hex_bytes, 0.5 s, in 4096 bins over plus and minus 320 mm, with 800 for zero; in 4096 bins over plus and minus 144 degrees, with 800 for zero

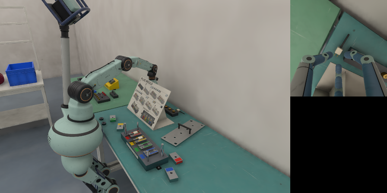R 54 687 1667, 2 100 9, 48 6 -87, 35, tips 0 -26 146, 22 13 146, -22 13 146. Base. Camera 765, -1 39 92, 100 2 0

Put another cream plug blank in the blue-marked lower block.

7FA7FC860805802800C05800800800800800800800800800800800800
